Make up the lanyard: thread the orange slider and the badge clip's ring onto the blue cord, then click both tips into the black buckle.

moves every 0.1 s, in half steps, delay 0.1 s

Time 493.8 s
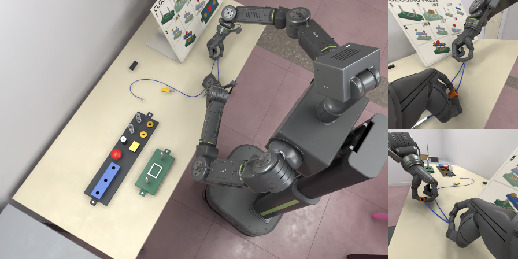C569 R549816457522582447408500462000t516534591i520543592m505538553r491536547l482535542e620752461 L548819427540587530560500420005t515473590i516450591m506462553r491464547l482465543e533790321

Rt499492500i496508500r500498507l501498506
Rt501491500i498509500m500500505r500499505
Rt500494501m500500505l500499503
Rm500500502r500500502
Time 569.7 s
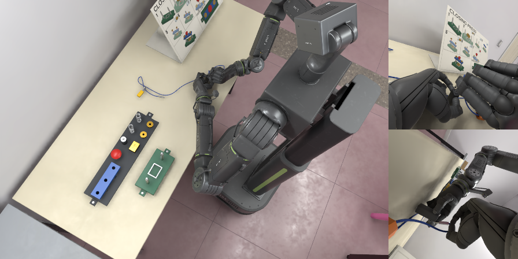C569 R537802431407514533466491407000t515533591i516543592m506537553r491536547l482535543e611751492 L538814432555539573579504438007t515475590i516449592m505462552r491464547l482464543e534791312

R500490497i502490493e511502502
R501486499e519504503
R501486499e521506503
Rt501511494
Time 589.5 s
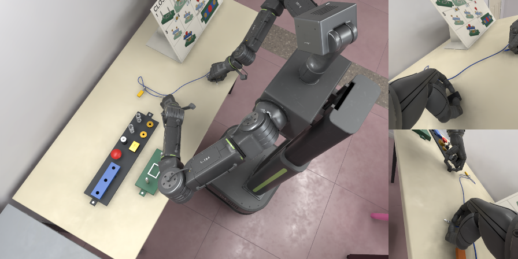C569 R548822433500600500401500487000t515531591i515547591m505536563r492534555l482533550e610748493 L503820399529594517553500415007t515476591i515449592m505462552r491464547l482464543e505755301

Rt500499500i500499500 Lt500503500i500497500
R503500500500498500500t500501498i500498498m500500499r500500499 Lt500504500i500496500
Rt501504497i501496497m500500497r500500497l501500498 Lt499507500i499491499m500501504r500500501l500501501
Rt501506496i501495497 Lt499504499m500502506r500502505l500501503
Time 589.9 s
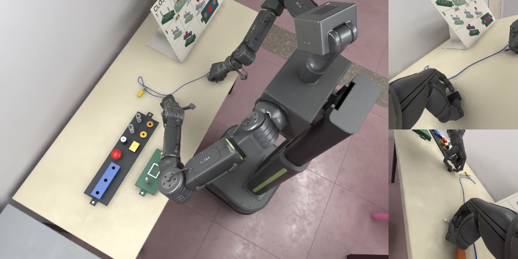C569 R548823433500600500401500486000t515531590i516546591m505536561r492534554l482533549e610748493 L503820399529594517553500415014t514480591i515444592m505463553r491464547l482465543e505755301

R501500499t501505498m500500497 Lm500501506r500501504l500501504
Ri501495498m500500497r500500498l500500498 Lm500500505r500502505l500501503
Rr500500498 Lm500499504r500501504l501501504
Rt501506498m500500497r500500498l500500498 Lr500501504l501501503
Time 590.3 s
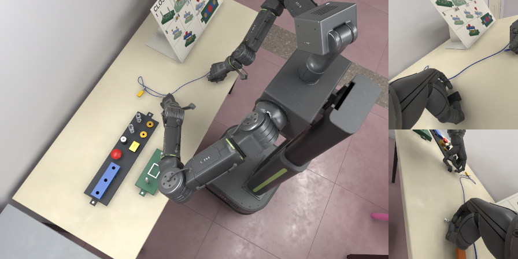C569 R548823433500600500401500486000t515531590i516546591m505536558r492534552l482533546e610748493 L503820399528594517553500415019t514482590i514439591m505464560r492466553l482466547e505755301

Ri500495497r500500498l500501498 Lm500500502r500500502
Lr500500501l500500501
Ri501494497m500500498r500500498l500501498 Ll500500501
hold
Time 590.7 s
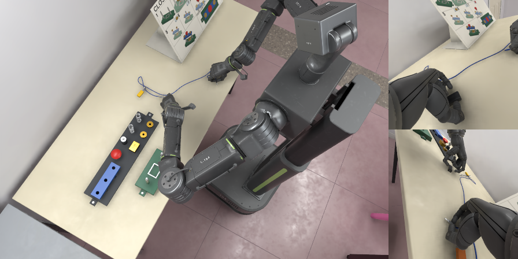C569 R548823433500600500401500486000t515531590i516546591m505536555r492533549l482534544e610748493 L503820399528594517553500415019t514482590i514439591m505464562r492466555l482467549e505755301

R498496496501504501500 L501492501499500504500
R489492488501510501500t500506497m500501498r500501499l500501499 L503478500495500509500
R480488474500518500500 L503470500488502519500
R469490462500530500500 L501474496481504534500
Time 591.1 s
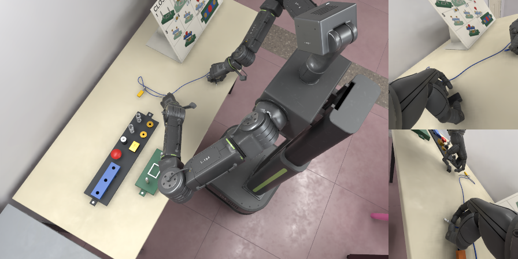C569 R547822432500600500401500490000t515532590i516546591m505537553r492534548l482535543e610748493 L503818399526595516553500415019t514482590i514439591m505464562r492466555l482467550e505755301

R463496451500538500500e435542461 L498484496474506544500
R459498447500542503500r499501499e428546452 L497492495472504550500i500501500
R463500451500536503500e436542451 L494496495472504553500
R475502459500524503500 L495498493472504553500
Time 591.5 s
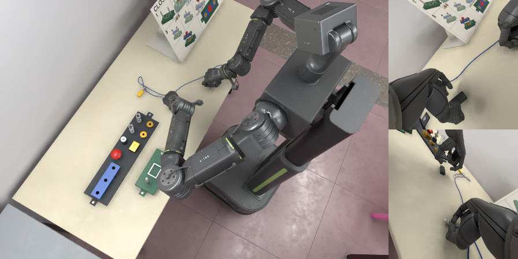C569 R540821423500600500401500514000t515532590i516546591m505538553r491535547l482536543e597756485 L501816398497600499550500413018t514482590i514439591m505464562r492466555l482467550e504758305

R487504467500514500500 L495498493472506550500
R494506476500508500500 L498498496476504545500
R499504483 L498500496479504535500
R501502490 L500500497487502523500
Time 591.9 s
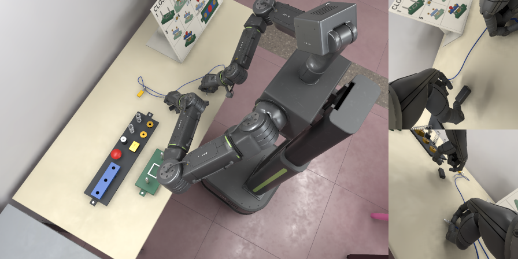C569 R538822418500600500402500520000t515532590i516546591m505538553r491535547l482536543e593760480 L499815396471594485547500412018t514482590i514440591m505464562r492466555l482467550e504762310

L501500499491502513500
R501500499
hold
hold
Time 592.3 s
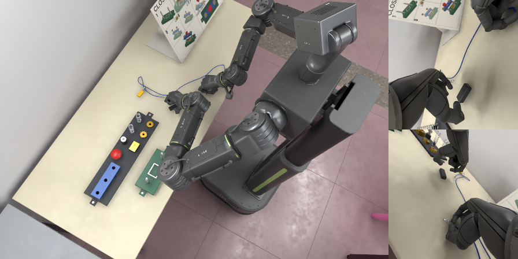C569 R538822418500600500402500521000t515532590i516546591m505538553r491535547l482536543e592761480 L499815396465592481547500412018t514482590i514440591m505464562r492466555l482467550e504763312

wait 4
R501500501
hold
hold
Rt501503499i500497499 L509506505501496501500
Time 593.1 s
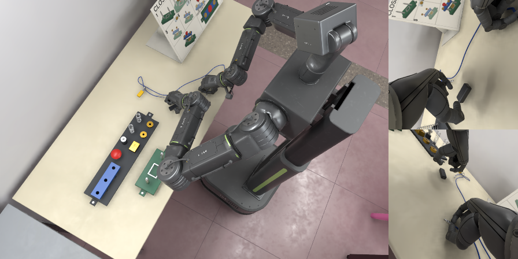C569 R537822418500600500402500520000t515532590i516546591m505538553r491535547l482536543e592760480 L499815396465592481547499412018t514482590i514440591m505464562r492466555l482467550e504764312

Rt500500501i500499500 L518512510503494500500
Rt500499500i500501500 L522522514503492500500
Rt500498500i500502500 L521526513
Rt500497500i500503500 L513528509500496500500
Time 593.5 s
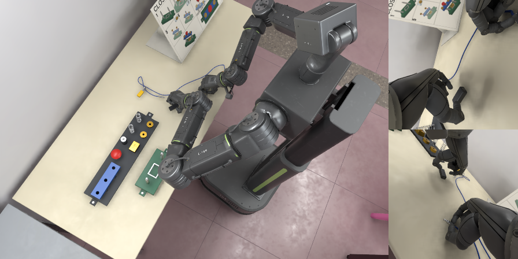C569 R537822418500600500402500520000t515530591i516547591m505538553r491535547l482536543e592760480 L502819398466592481550501413018t514482590i514440591m505464562r492466555l482467550e505767315

R501498501t500497500i500503500 L507522504
R503496505t500495500i500505500 L504514501
R503492511
R505494515t500499500i499503500m500499504r500498502l500500502
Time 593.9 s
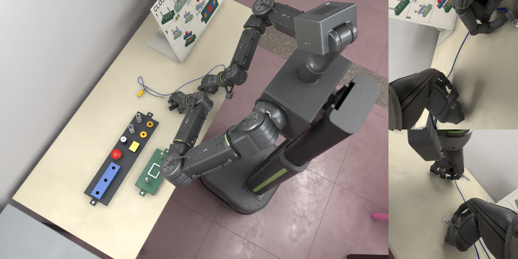C569 R538822419500600500402500520005t515526590i516551591m505538553r491535547l482536543e593760480 L503822399466592481551500414018t514482590i514440591m505464562r492466555l482467550e506769316

R507496517m500500505r500499505l500498504
Rm500500505l501498505
R503498505m500500505r500500503l500499503
Rm500500504r500500502
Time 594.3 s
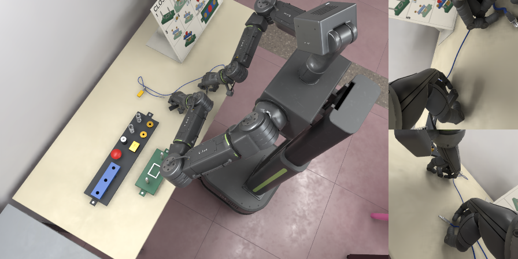C569 R538822421500600500402500520006t515526590i515553591m505537558r491534552l482534547e595759482 L503822399466592481551500414018t514482590i514440591m505464562r492466555l482467550e506769316

Rm500500504l500500501
Rm500500502r500500502
hold
Rr500500502l501500501
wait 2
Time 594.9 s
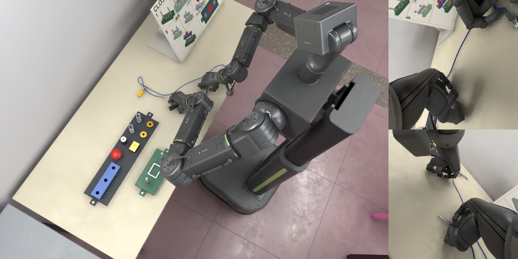C569 R538822421500600500402500520006t515526590i515553591m505537562r491534555l482534549e595759482 L503822399466592481551500414018t514482590i514440591m505464562r492466555l482467550e506769316

R501500501500492500500l500499501 Lt501495500i501505500
R499502501500486500500
Li500505500
R499504501 Lt500498500i500505500
Lt500498500i500505500
